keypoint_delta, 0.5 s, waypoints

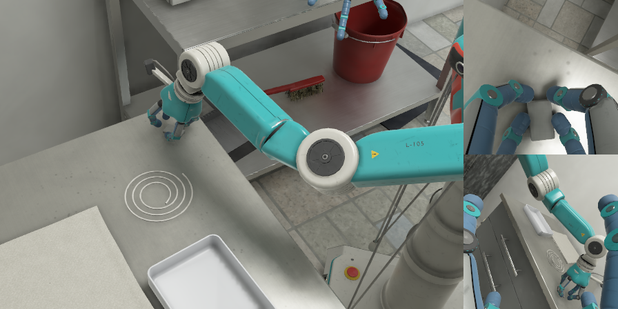R 263 687 1021, -22 7 -97, -98 -2 22, 126, tips 0 -73 123, 72 0 123, 0 72 123, -72 0 123. L -94 868 857, -35 91 22, -17 -29 94, 27, tips 0 17 122, 18 0 122, 0 -24 123, -24 0 123. Camera 887, 3 75 67, 100 -4 0

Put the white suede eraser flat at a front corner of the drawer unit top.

R499500500 L500502500498498508501503490t500510501i510500501m500496500r496500500
